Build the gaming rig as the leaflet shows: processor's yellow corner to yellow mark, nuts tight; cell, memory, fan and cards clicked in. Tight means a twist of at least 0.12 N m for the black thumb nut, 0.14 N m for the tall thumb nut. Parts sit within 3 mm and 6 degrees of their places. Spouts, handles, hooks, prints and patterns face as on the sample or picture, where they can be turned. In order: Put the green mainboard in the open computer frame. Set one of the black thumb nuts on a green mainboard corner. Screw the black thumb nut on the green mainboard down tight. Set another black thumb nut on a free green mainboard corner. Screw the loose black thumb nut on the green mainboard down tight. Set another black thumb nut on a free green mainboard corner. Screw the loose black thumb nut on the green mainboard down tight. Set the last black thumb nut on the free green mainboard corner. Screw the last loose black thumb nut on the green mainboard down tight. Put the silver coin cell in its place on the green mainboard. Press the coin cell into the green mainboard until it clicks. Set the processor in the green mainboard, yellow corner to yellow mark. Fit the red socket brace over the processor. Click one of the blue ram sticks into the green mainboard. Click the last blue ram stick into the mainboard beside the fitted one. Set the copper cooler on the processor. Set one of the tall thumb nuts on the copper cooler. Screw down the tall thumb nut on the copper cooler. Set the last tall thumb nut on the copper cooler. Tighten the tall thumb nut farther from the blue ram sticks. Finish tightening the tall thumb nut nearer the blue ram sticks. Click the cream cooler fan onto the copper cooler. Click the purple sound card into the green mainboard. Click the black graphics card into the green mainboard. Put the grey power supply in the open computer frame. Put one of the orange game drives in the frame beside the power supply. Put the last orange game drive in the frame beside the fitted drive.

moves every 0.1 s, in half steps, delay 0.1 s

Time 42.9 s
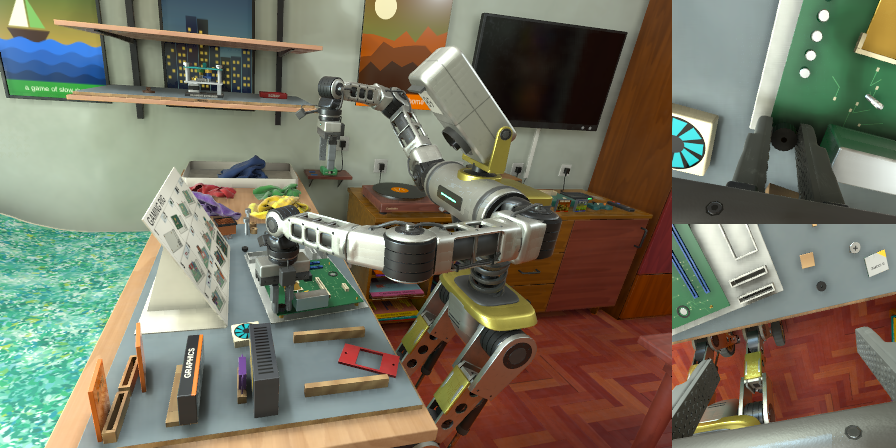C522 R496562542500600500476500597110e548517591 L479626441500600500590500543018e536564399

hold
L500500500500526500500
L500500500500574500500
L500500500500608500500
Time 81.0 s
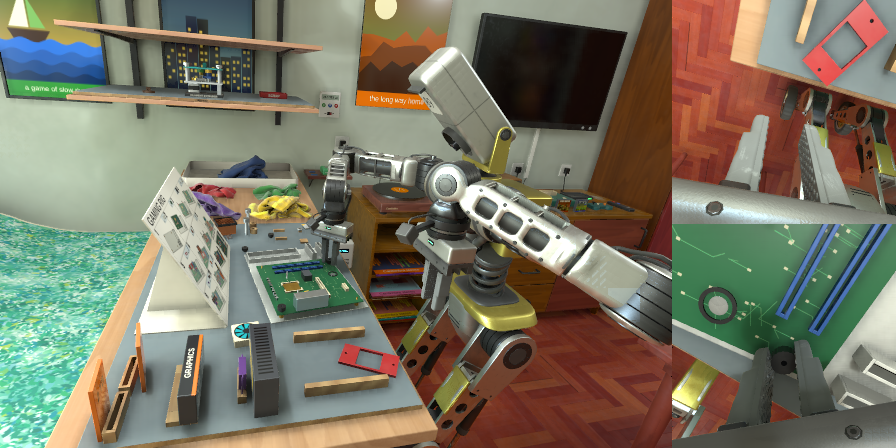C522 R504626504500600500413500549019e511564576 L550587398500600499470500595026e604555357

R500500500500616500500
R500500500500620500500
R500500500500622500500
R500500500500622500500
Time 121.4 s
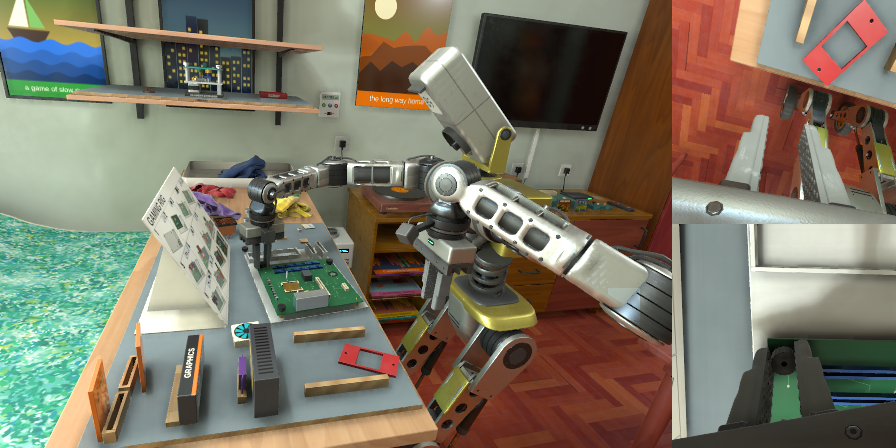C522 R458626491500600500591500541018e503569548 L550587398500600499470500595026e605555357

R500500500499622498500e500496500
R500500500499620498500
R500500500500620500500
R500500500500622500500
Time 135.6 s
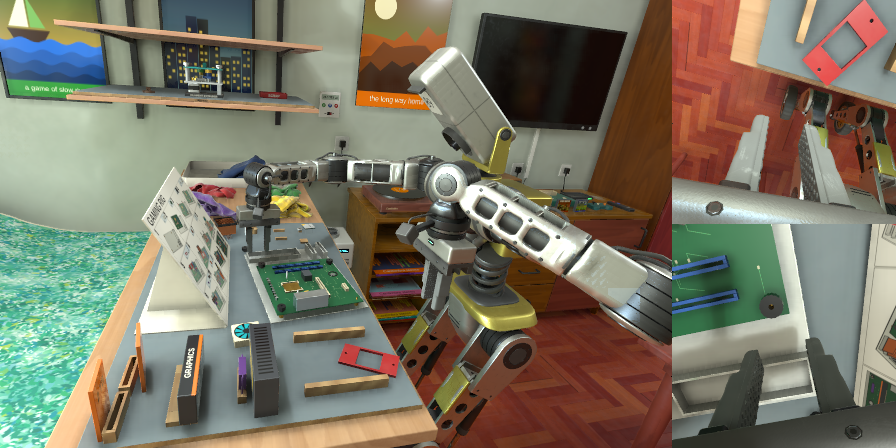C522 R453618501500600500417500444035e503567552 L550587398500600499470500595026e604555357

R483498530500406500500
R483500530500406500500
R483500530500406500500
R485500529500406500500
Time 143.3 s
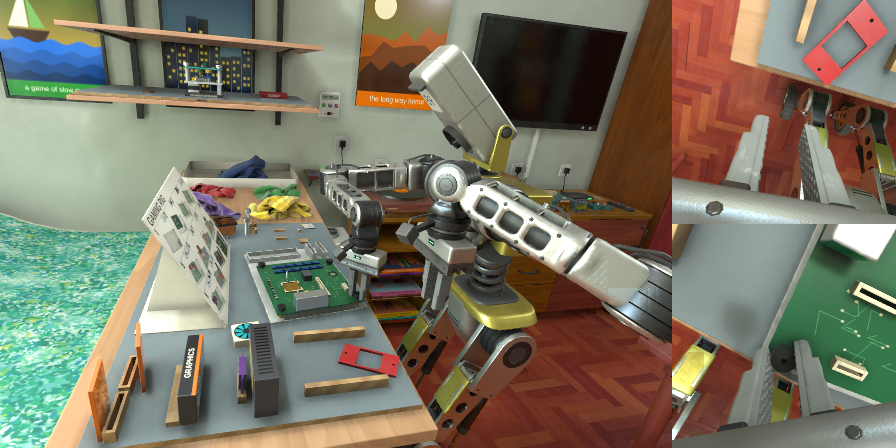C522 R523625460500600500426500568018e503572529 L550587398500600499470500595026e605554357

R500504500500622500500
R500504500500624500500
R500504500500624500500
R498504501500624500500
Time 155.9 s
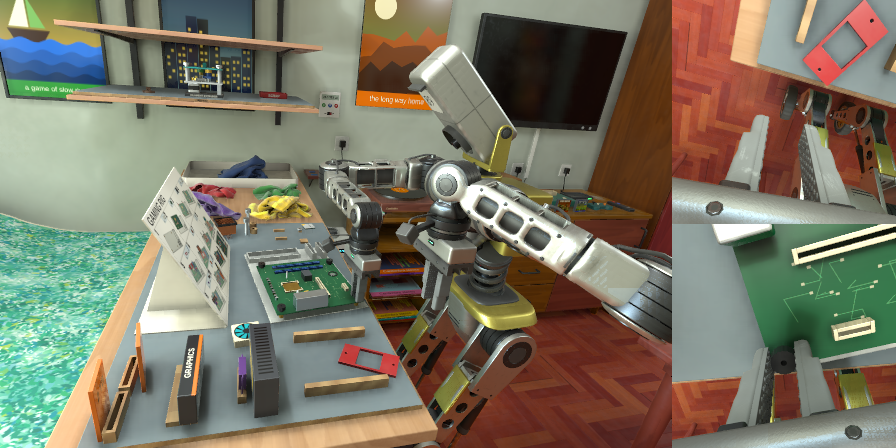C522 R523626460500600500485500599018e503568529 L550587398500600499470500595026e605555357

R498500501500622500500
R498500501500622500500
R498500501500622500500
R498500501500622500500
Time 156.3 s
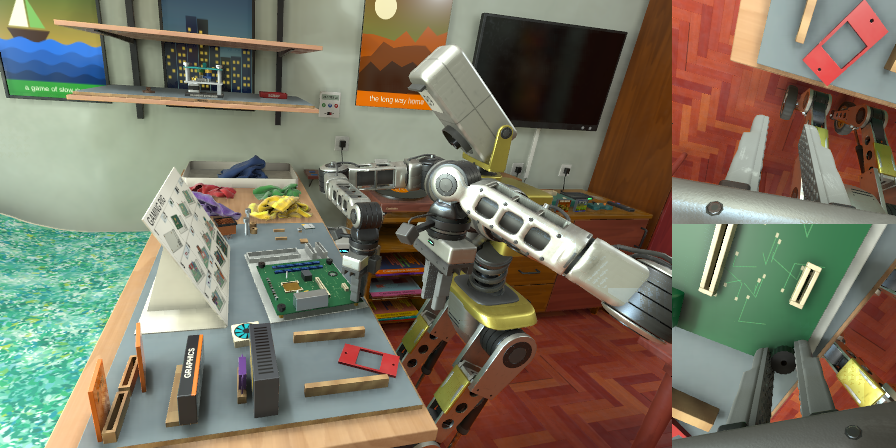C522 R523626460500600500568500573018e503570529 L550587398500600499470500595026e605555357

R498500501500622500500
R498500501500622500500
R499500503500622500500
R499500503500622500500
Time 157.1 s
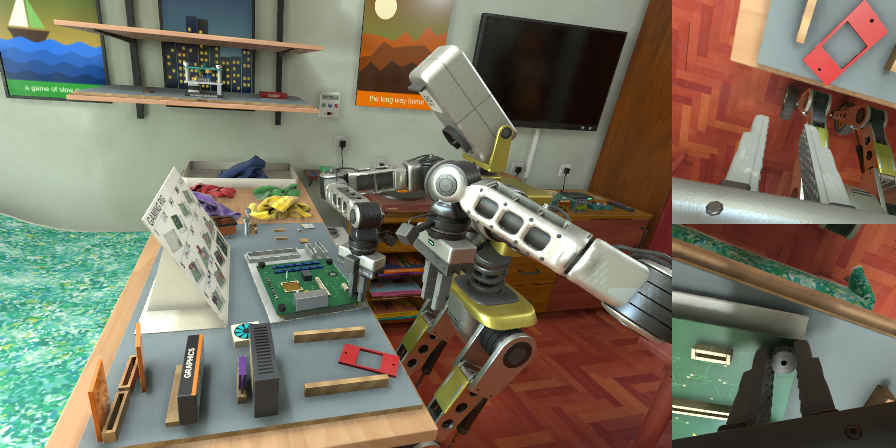C522 R523626460500600500556500417018e504575530 L550587398500600499470500595026e605555357

R501500502500620500500
R501500502500620500500
R500500500500622500500
R500500500500614500510
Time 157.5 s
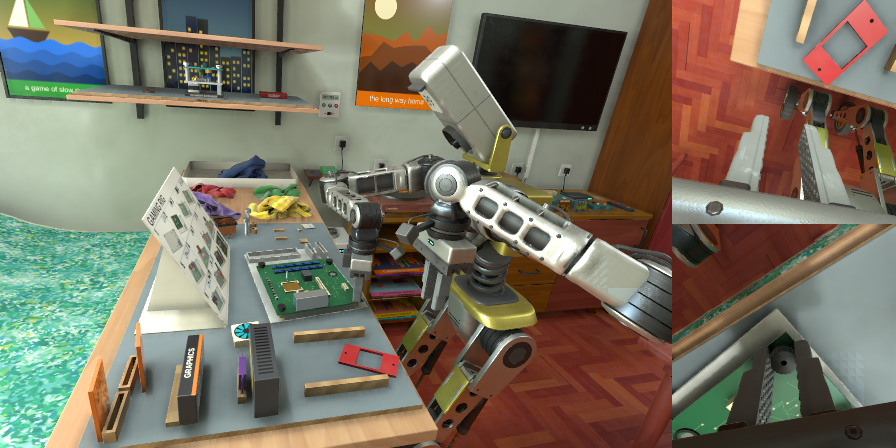C522 R523626460500600500471500404018e504578529 L550587398500600499470500595026e605555357

R500500500500572500507
hold
R500500500499504498500
R500500500499492498500
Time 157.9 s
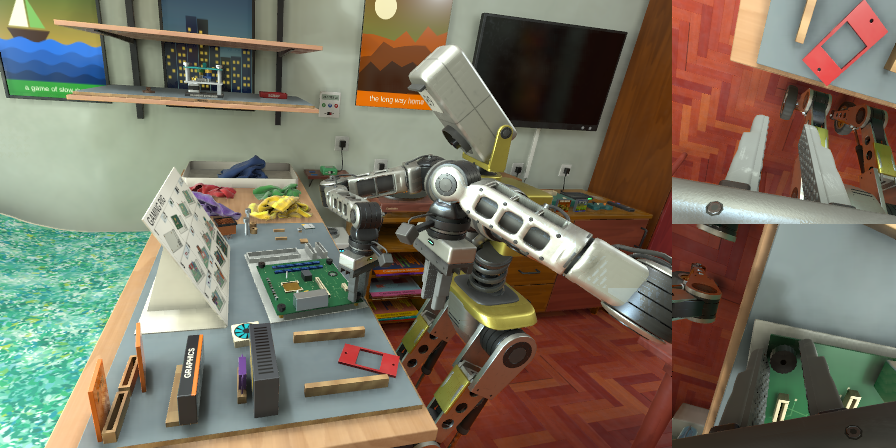C522 R523626460500600500433500426025e505580529 L550587398500600499470500595026e605555357

R500500500500450500500
R500500500500404500500
R502500499500382500500
R500500500500380500500
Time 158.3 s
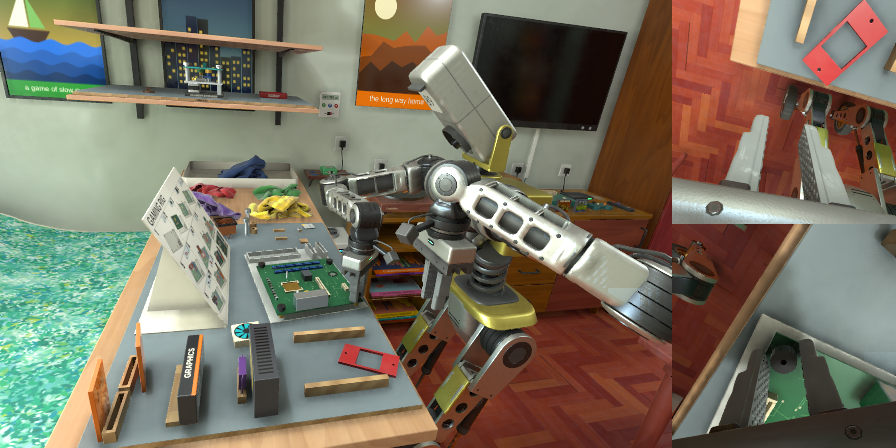C522 R523626460501600500474500404025e504577529 L550587398500600499470500595026e605555357

R500500500500378500500
R500500500500378500500
R500500500498378501500
R500500500498378501500
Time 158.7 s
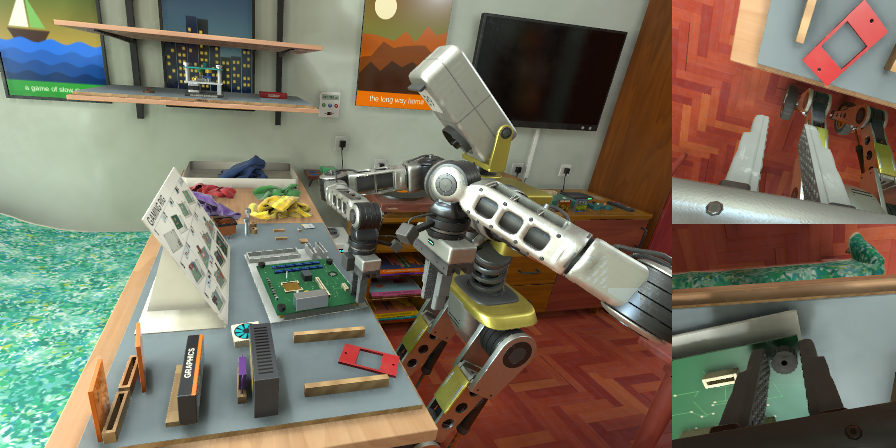C522 R523626460500600500559500419025e503574529 L550587398500600499470500595026e605555357

R500498500500378500500
R500500500500380500500
R500500500500380500500
R500500500500378500500
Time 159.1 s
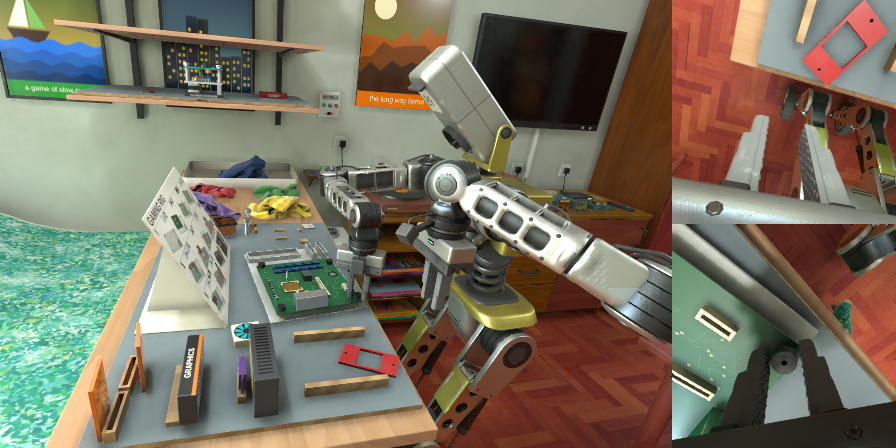C522 R523626460500600500600500495025e503571530 L550587398500600499470500595026e605555357

R500500500500378500500
R500500500500378500500
R500500500500378500500
R500500500500378500500
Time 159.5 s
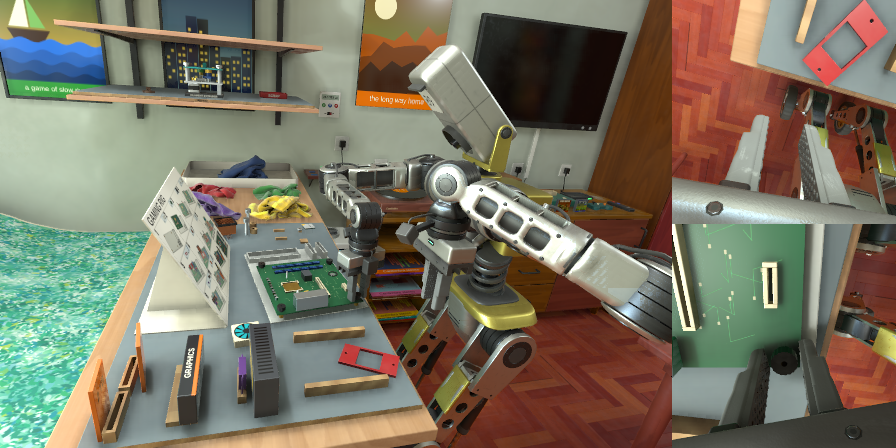C522 R523626460500600500566500575025e503569529 L550587398500600499470500595026e605555357

R500500500500378500500
R500500500500378500500
R500500500500378500500
R500500500500378500500
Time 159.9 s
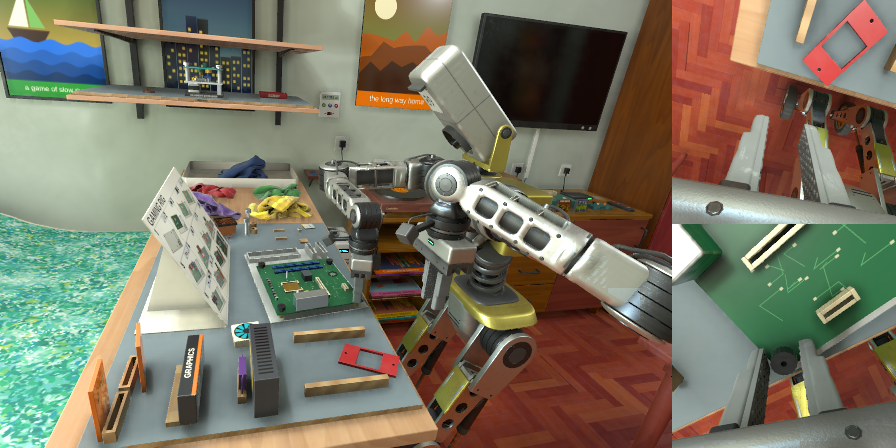C522 R523626460500600500482500598025e503567529 L550587398500600499470500595026e605555357

R500500500500380500500
R500500500500380500500
R500500500500378500500
R500500500500386500500
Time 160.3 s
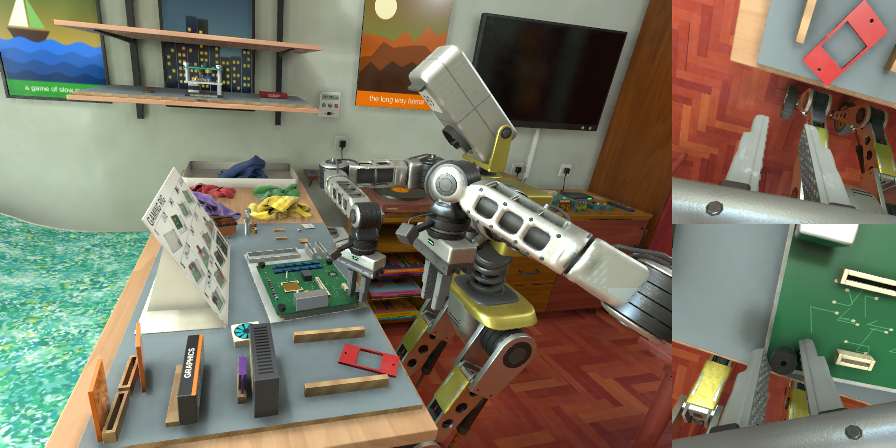C522 R523626460500600500412500548025e503566529 L550587398500600499470500595026e605555357

R500500500500428500500
R500500500500472500500
hold
hold
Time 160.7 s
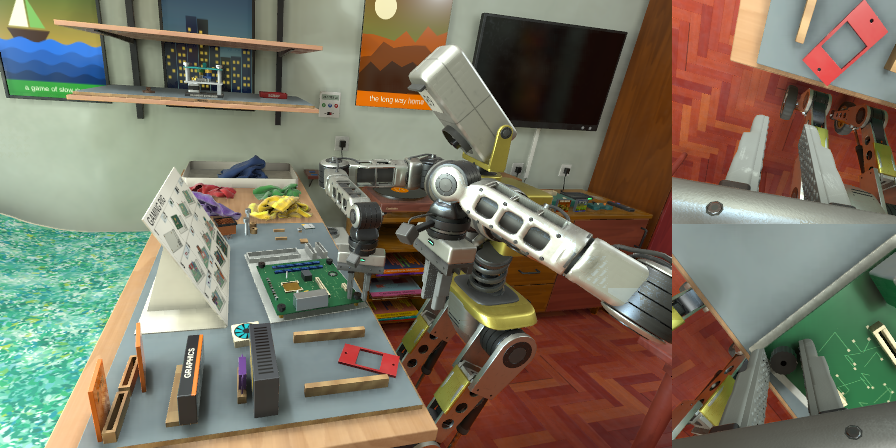C522 R523626460500600500400500506025e503566529 L550587398500600499470500595026e605555357

R500500500500502500475
hold
hold
hold
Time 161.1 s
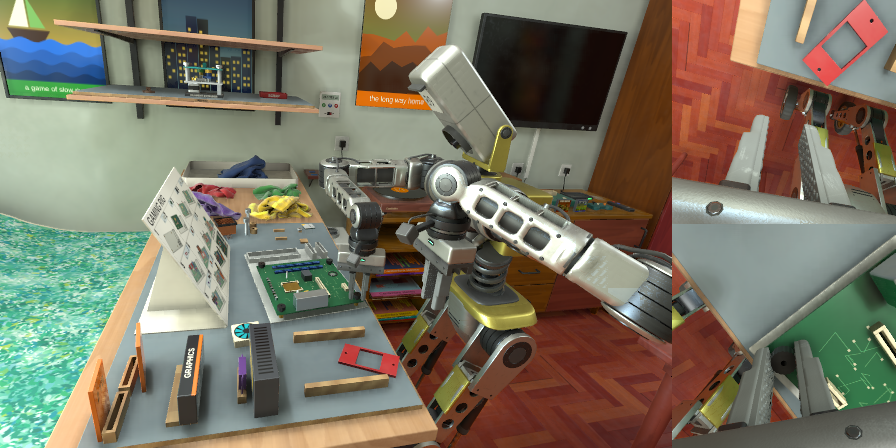C522 R523626460500600500400500506018e503566529 L550587398500600499470500595026e605555357

R500500500500508500500
R500500500500550500500
R500500500500594500500
R500500500500616500500
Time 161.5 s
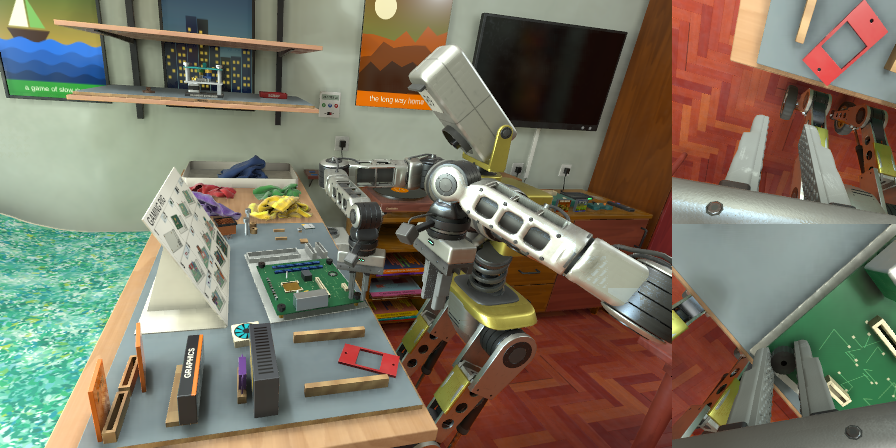C522 R523626460500600500405500531018e503566529 L550587398500600499470500595026e605555357

R500500500500622500500
R500500500500622500500
R500500500500622500500
R498500501500622500500
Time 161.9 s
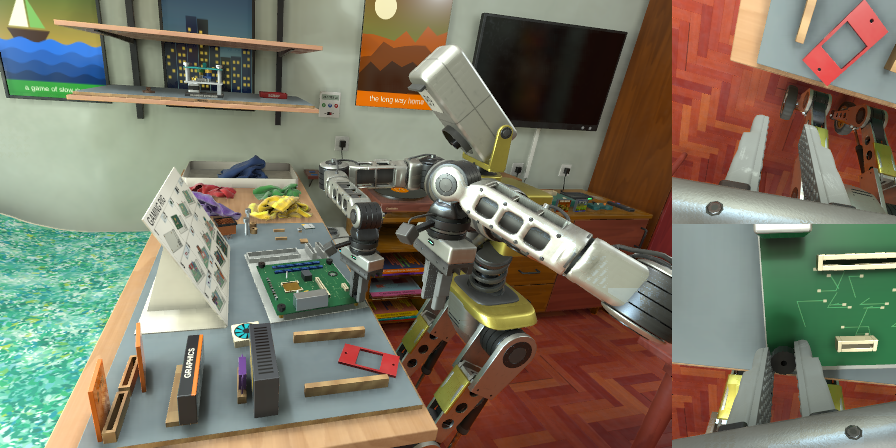C522 R523626460500600500464500593018e503568529 L550587398500600499470500595026e605555357

R498500501500622500500
R498500501500622500500
R498500501500622500500
R498500501500622500500
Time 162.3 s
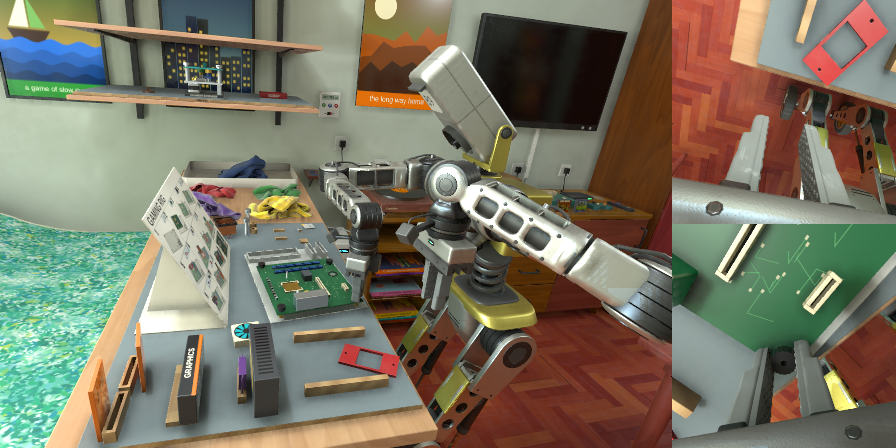C522 R523626460500600500550500587018e503570529 L550587398500600499470500595026e605555357

R498500501500622500500
R498500501500622500500
R498500501500622500500
R498500501500622500500
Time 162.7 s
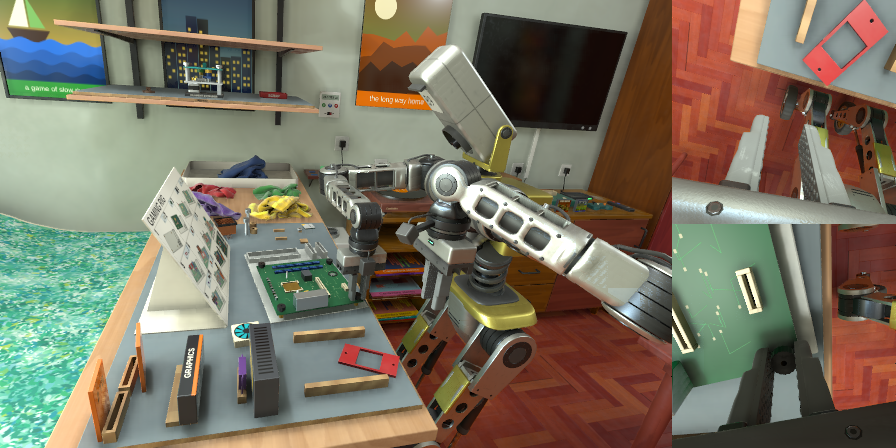C522 R523626460500600500599500515018e503572529 L550587398500600499470500595026e605555357

R500500500500622500500
R500500500500622500500
R501500502500620500500
R501500502500620500500
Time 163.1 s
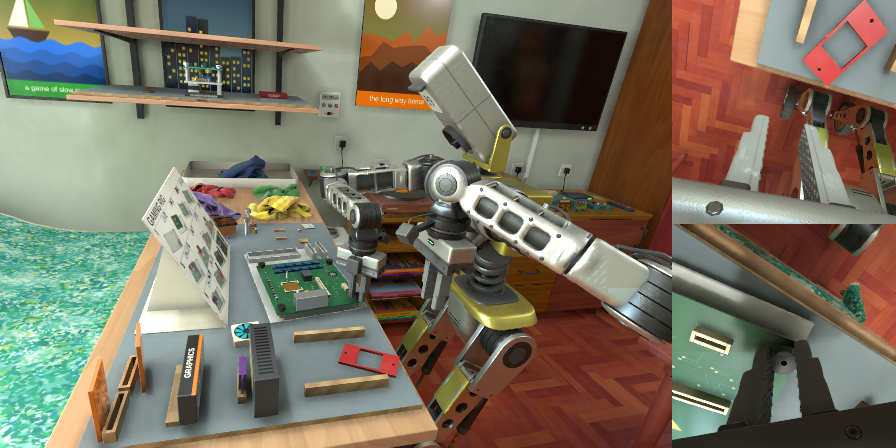C522 R523626460500600500573500432018e504574529 L550587398500600499470500595026e605555357

R500500500500622500500
R500500500500622500500
R500500500500622500500
R500500500500622500500
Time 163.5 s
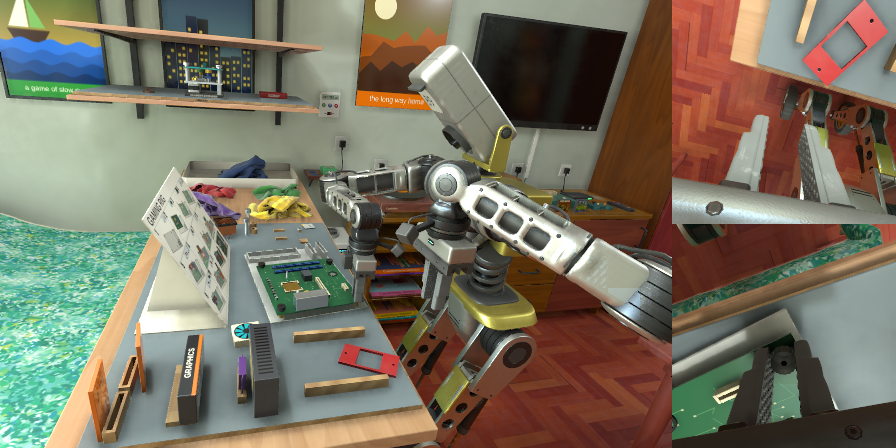C522 R523626460500600500493500400018e504578529 L550587398500600499470500595026e605555357

R500500500500614500510
R500500500499572498507
R500500500499526498500
R500500500500504500500
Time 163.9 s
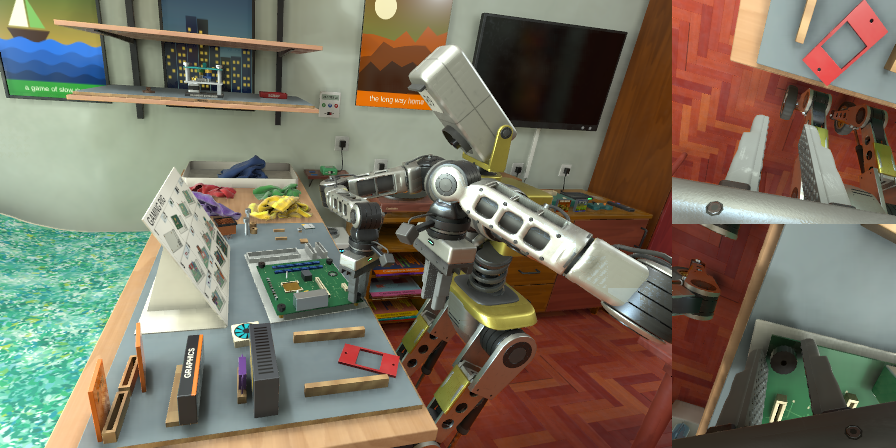C522 R523626460500600500433500425025e505580530 L550587398500600499470500595026e605555357

R500500500500492500500
R500500500500450500500
R501500502500404500500
R500500500500382500500
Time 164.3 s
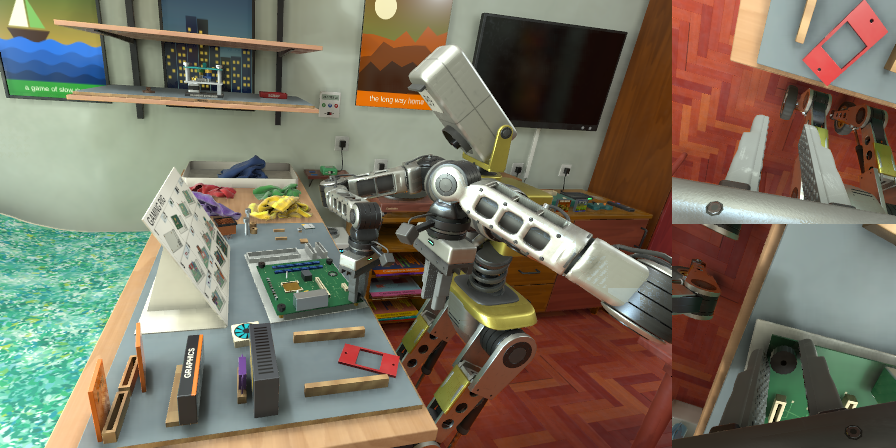C522 R523626460500600500453500412025e504578530 L550587398500600499470500595026e605555357

R500500500500378500500
R500500500500378500500
R500500500500380500500
R500500500500380500500
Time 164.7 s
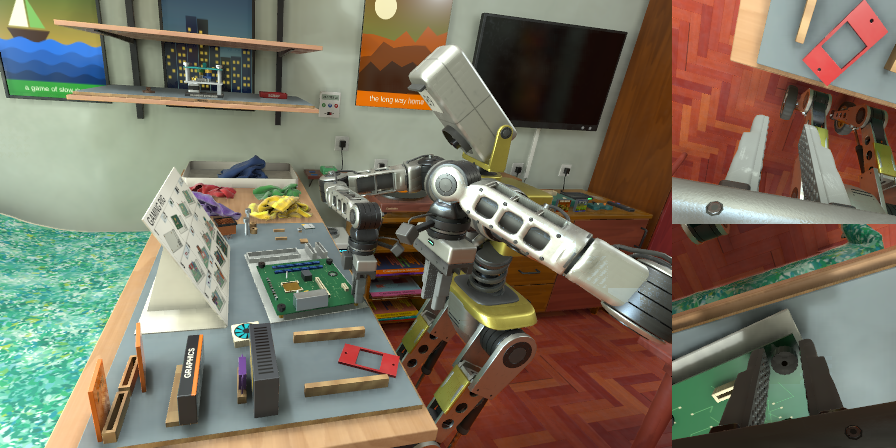C522 R523626460500600500540500408025e504575529 L550587398500600499470500595026e605555357

R500500500500378500500
R500500500498378501500
R500500500498378501500
R500500500500378500500
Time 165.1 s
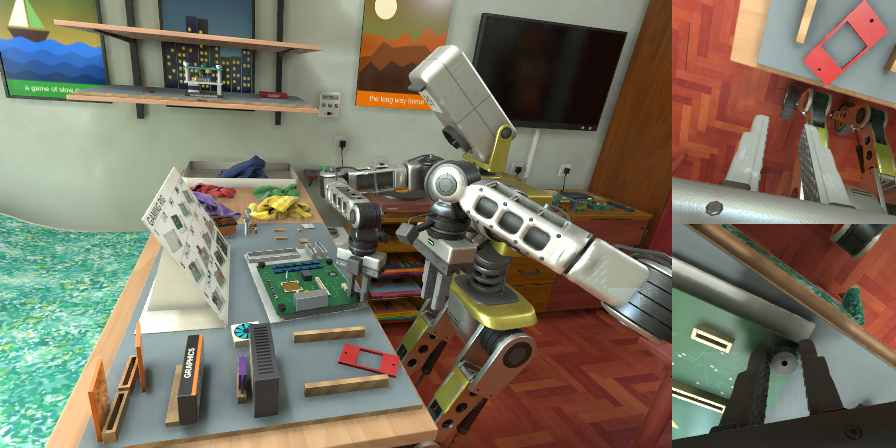C522 R523626460500600500599500484025e503572530 L550587398500600499470500595026e605555357

R500498500500378500500
R500500500500378500500
R500500500500378500500
R500500500500378500500
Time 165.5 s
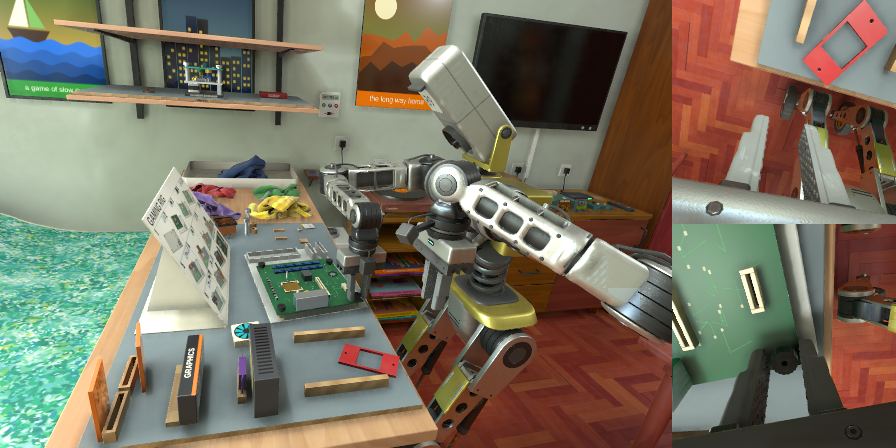C522 R523626460500600500581500559025e503570530 L550587398500600499470500595026e605555357

R500500500500378500500
R500500500500380500500
R500500500500380500500
R500500500500378500500
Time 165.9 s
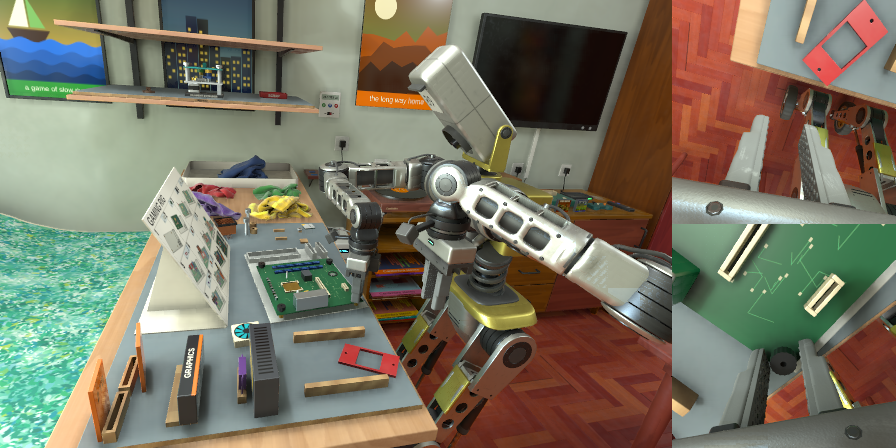C522 R523626460500600500505500600025e503568529 L550587398500600499470500595026e605555357

R500500500500378500500
R500500500500378500500
R500500500500378500500
R500500500500378500500
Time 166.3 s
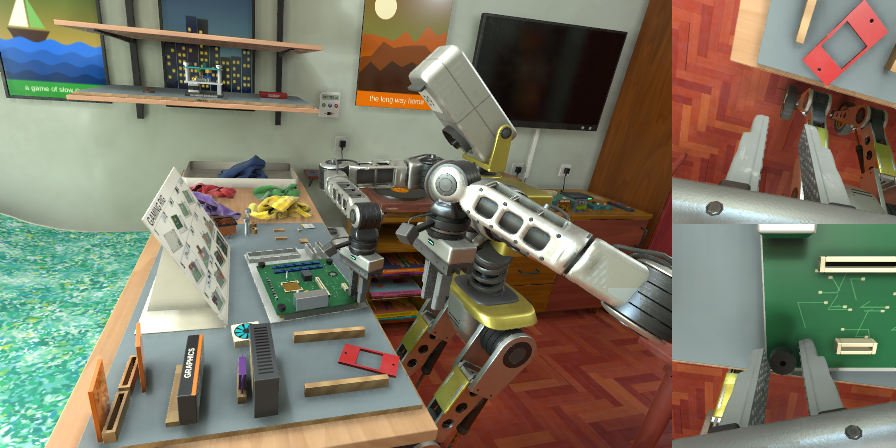C522 R523626460500600500425500566025e503566529 L550587398500600499470500595026e605555357

R500500500500386500500
R500500500500428500500
R500500500500474500500
hold
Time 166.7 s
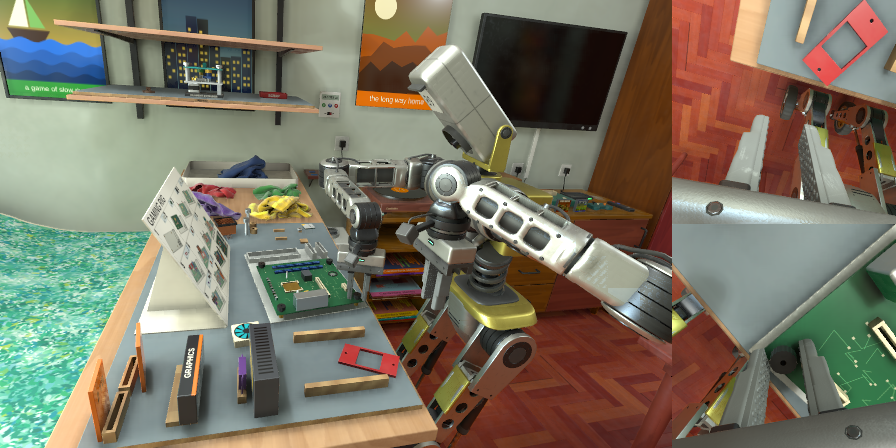C522 R523626460500600500400500506025e503566529 L550587398500600499470500595026e605555357

hold
R500500500500500500475
hold
hold
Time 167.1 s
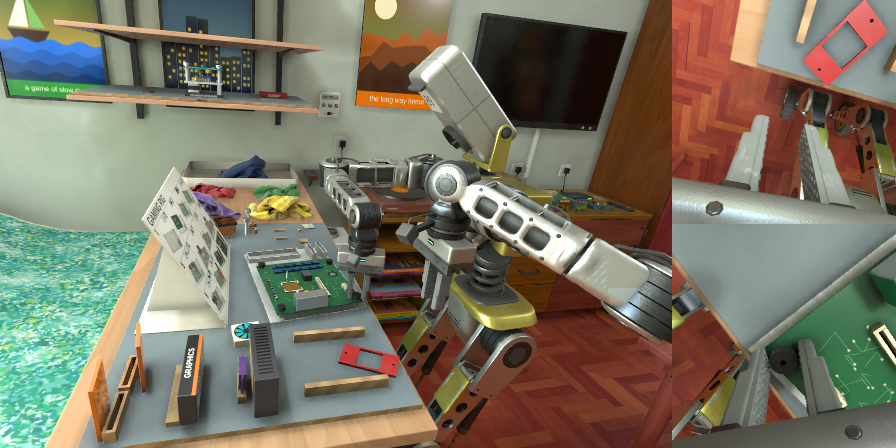C522 R523626460501600500400501506019e503566529 L550587398500600499470500595026e605555357

hold
R500500500501528502500
R500500500501574502500
R500500500500608500500
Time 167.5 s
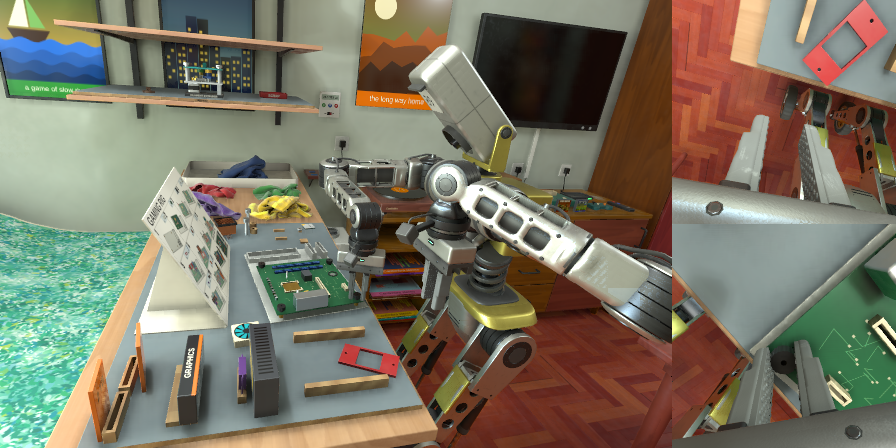C522 R523626460500600500405500530018e503566529 L550587398500600499470500595026e605555357

R500500500500620500500
R500500500500622500500
R498500501500622500500
R498500501500622500500
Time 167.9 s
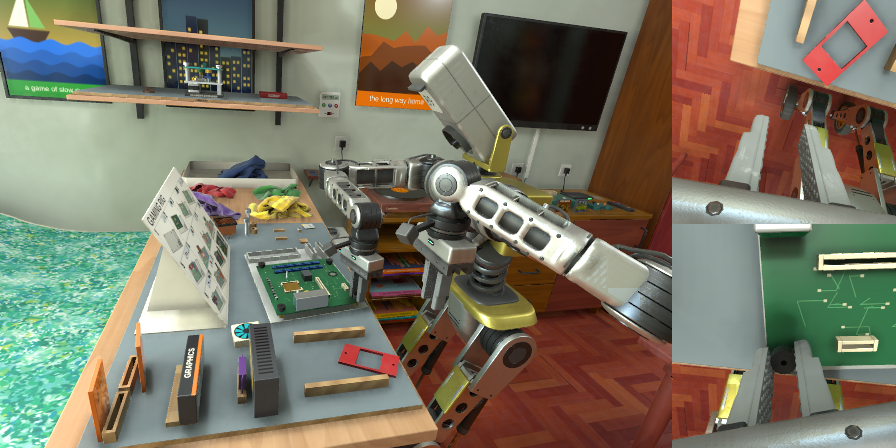C522 R523626460500600500474500597018e503568529 L550587398500600499470500595026e605555357

R498500501500622500500
R498500501500622500500
R498500501500622500500
R498500501500622500500
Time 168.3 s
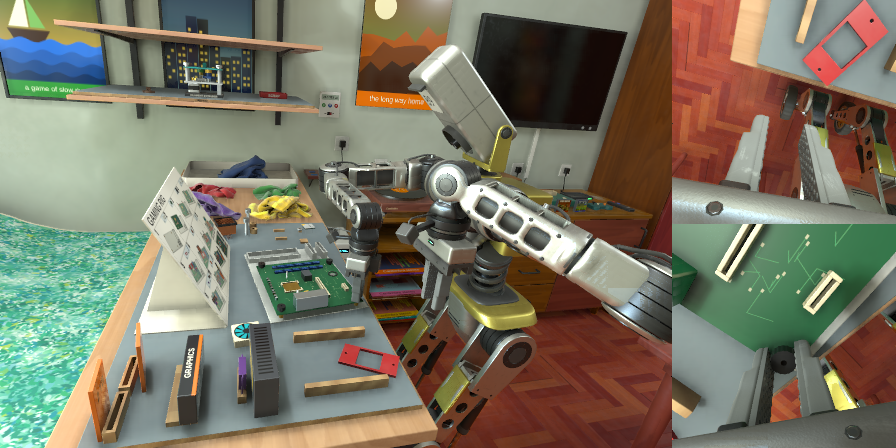C522 R523626460500600500550500587018e503569529 L550587398500600499470500595026e605555357

R498500501502622499500
R499500503502622499500
R499500503500622500500
R499500503500622500500
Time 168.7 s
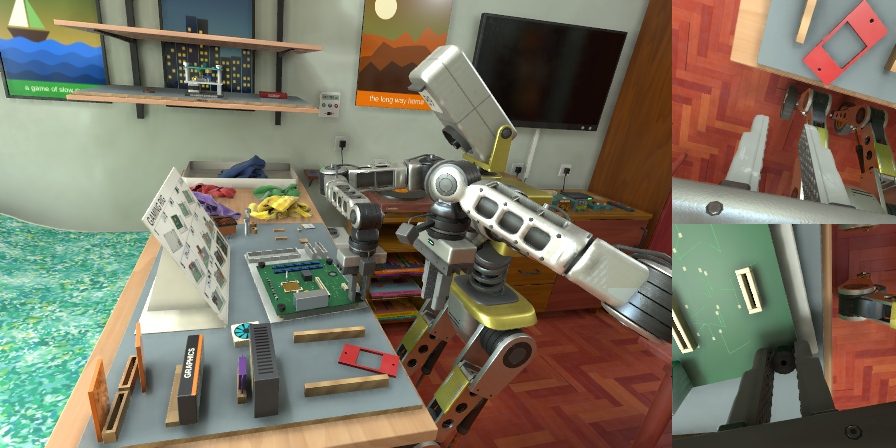C522 R523626460500600500599500515018e503572529 L550587398500600500470500595026e605555357

R499500503500622500500
R499500503500622500500
R501500502500622500500
R501500502500622500500
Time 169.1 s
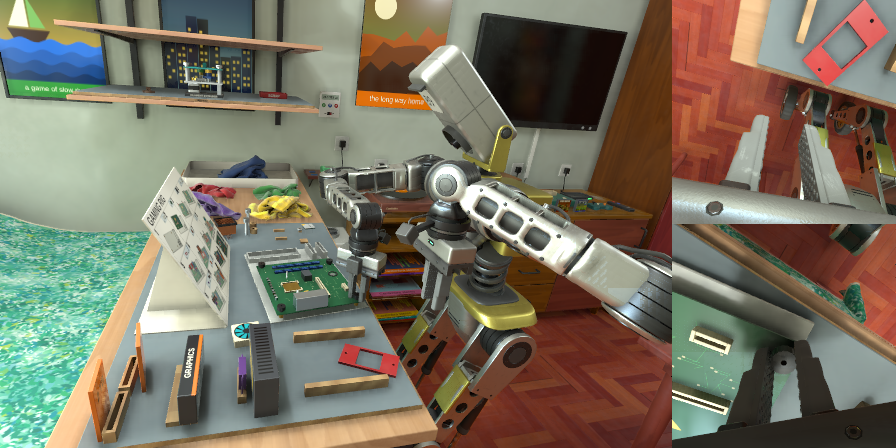C522 R523626460500600500573500432018e503574529 L550587398500600499470500595026e605555357

R501500502500620500500
R501500502499620498500
R501500502499622498500
R501500502500622500500
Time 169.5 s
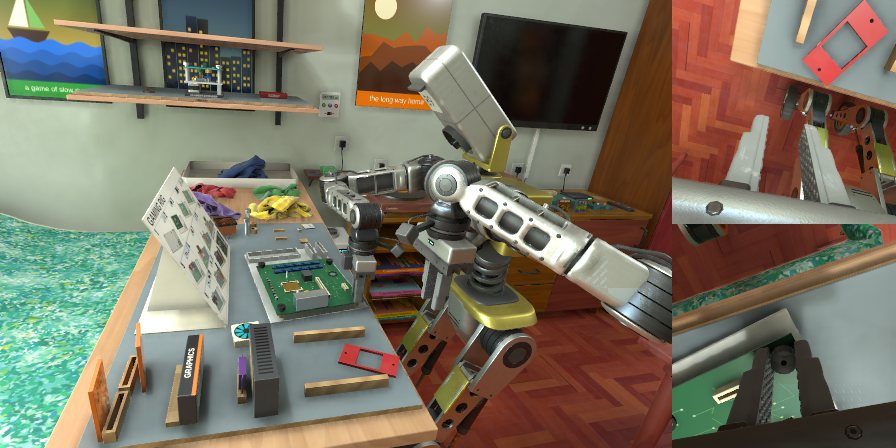C522 R523626460500600500493500400018e504577530 L550587398500600499470500595026e605555357

R501500502500622500500
R500500500500596500510
R500500500500548500507
hold
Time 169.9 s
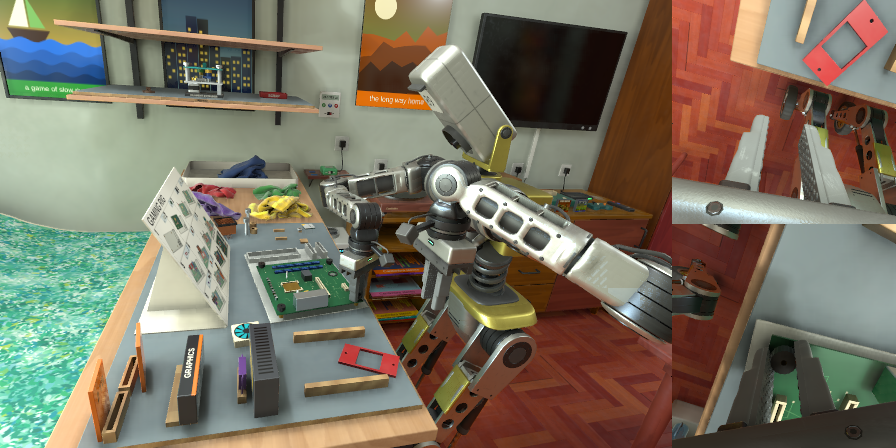C522 R523626460500600500433500426025e505580529 L550587398500600499470500595026e605555357

hold
R500500500500474500500
R500500500500428500500
R500500500500394500500
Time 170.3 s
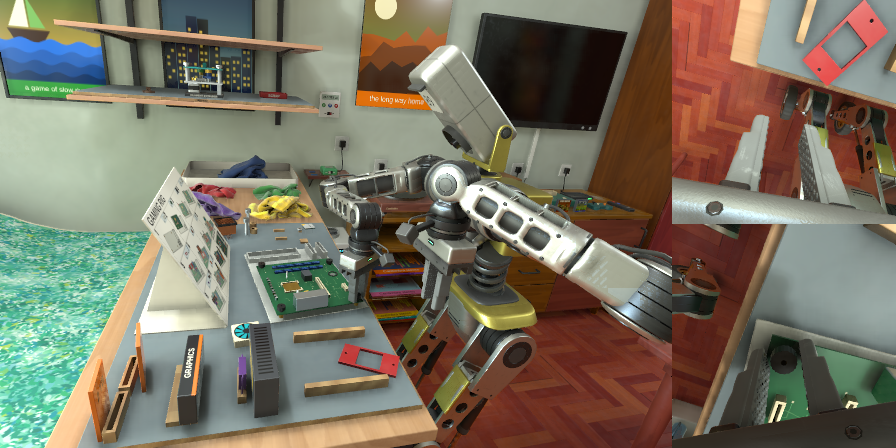C522 R523626460500600500452500412025e504579529 L550587398500600499470500595026e605555357

R500500500500384500500
R500500500500384500500
R500500500500384500500
R500500500500384500500
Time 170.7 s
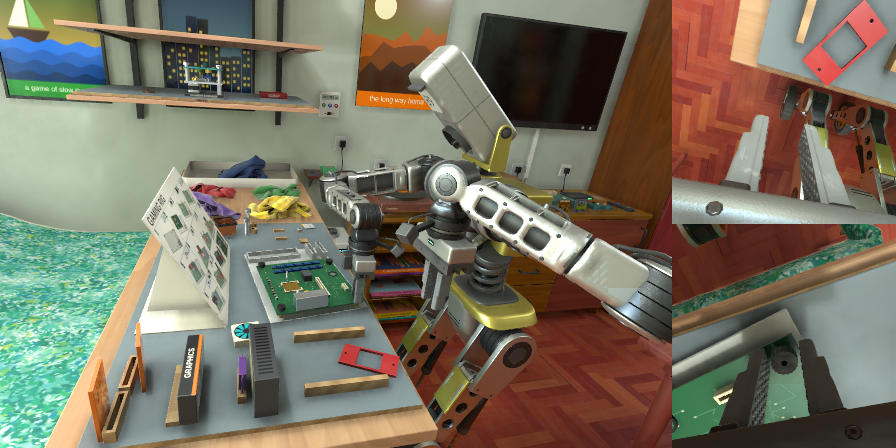C522 R523626460500600500535500406025e504576529 L550587398500600499470500595026e605555357

R500500500500384500500
R500500500500384500500
R500498500500382500500
R500500500500382500500
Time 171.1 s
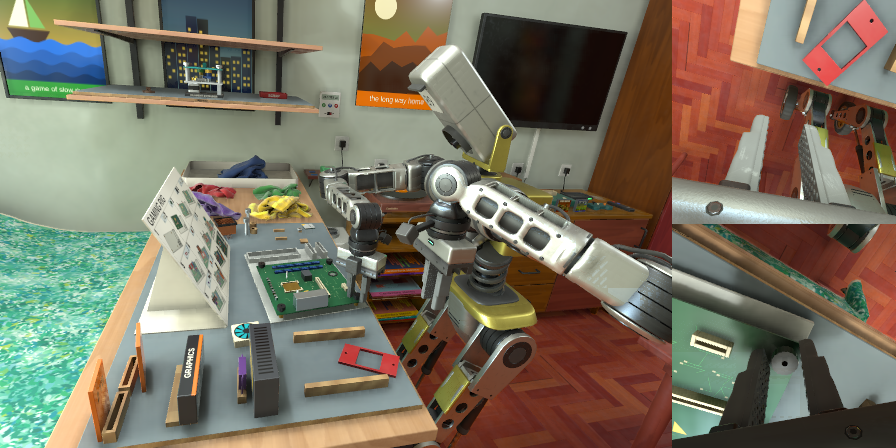C522 R523626460500600500594500465025e503573529 L550587398500600499470500595026e605555357

R500500500500384500500
R500500500500384500500
R500500500499384498500
R500500500499384498500
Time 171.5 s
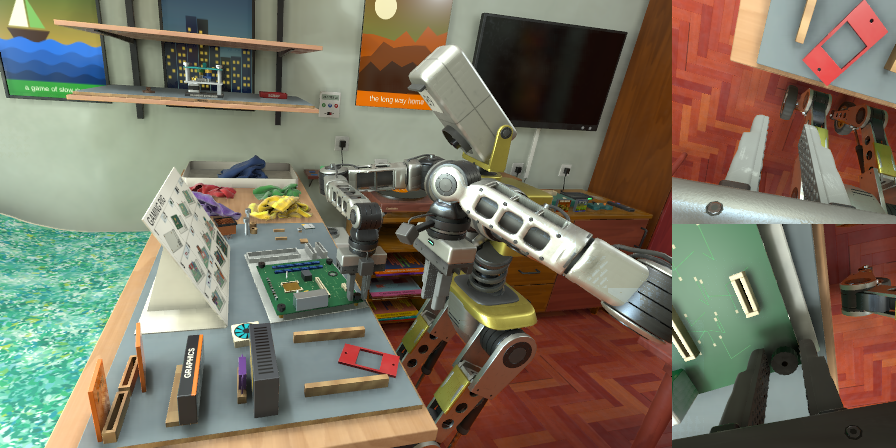C522 R523626460500600500587500549025e503570529 L550587398500600499470500595026e605555357

R500500500500384500500
R500500500500408500500
R500500500500454500500
R500500500
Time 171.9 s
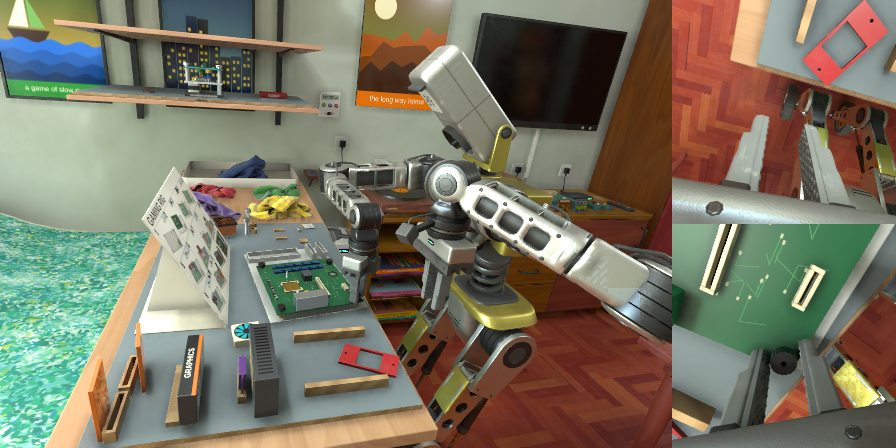C522 R523626460500600500542500591025e503569529 L550587398500600499470500595026e605555357

hold
hold
R500500500500500500475
hold
hold
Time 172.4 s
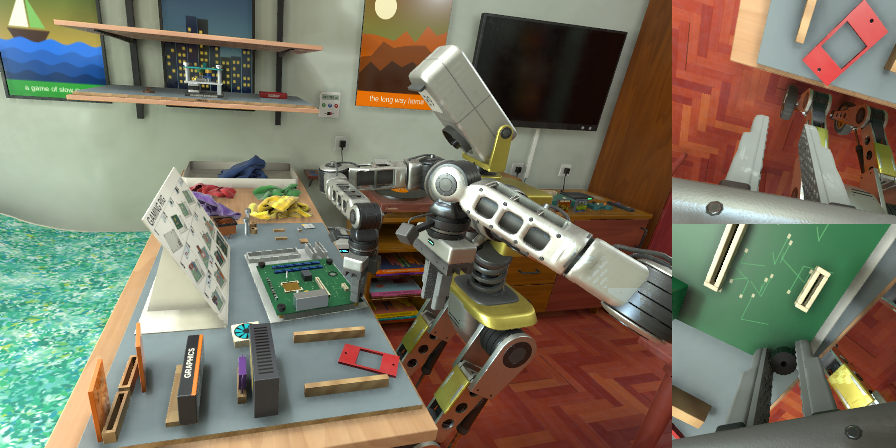C522 R523626460500600500542500591018e503569529 L550587398500600499470500595026e605555357

hold
R500500500500528500500
R500500500500574500500
R500500500500608500500
